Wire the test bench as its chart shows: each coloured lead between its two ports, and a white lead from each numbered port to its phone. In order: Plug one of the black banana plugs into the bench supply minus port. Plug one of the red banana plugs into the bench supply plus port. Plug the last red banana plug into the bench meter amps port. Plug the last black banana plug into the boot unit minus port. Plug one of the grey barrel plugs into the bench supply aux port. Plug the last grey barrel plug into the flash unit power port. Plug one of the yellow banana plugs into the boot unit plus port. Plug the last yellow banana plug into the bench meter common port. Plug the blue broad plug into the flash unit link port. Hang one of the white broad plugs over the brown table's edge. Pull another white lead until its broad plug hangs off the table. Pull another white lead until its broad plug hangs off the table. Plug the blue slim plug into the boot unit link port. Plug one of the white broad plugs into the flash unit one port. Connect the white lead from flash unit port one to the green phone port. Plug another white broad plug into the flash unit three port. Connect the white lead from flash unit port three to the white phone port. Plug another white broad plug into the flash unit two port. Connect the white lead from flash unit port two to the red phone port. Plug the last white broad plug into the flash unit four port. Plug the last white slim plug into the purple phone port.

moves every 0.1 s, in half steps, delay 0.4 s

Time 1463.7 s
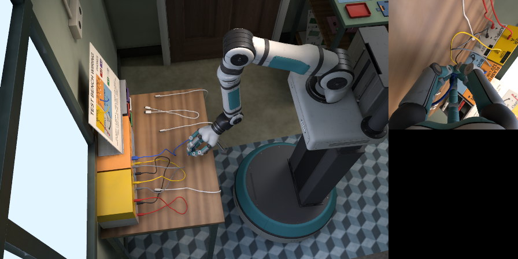C560 R497873443430562465429442541008t500490646i510497646m508512647r494509644l490496646e540732466

R419486520425562491500
R421496516435552492500
R428510511450538494500
R437522506468524498500
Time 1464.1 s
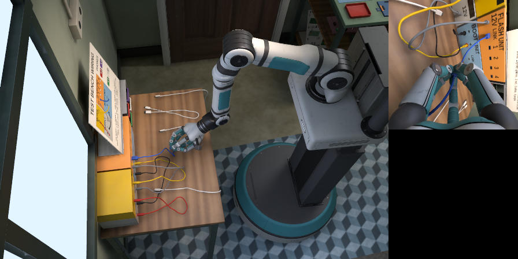C560 R478869448421555473460488591008t500490646i510497646m508512647r494509644l490496646e540733465

R443532501482514500500
R450538498
R454542496498502500500
R460538497
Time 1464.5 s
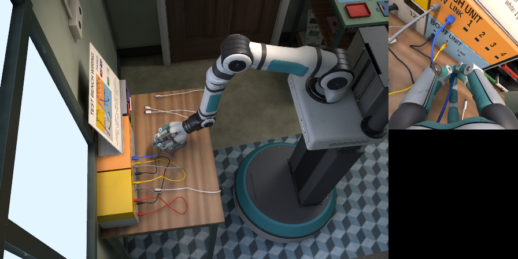C560 R459870451415549479499538593008t500490646i510497646m508512647r494509644l490496646e538742464

R470530498
R482516500
R494506499
hold
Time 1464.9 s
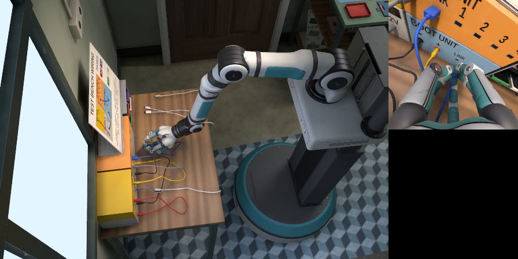C560 R448877450415548480503543590008t500490646i510497646m508512647r494509644l490496646e536751463

hold
hold
hold
hold
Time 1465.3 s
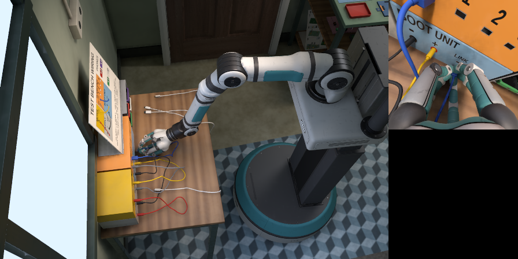C560 R444882450415548480503543590008t500490646i510497646m508512647r494509644l490496646e536757462

hold
hold
R496498501491502505500
R492498503485506510500
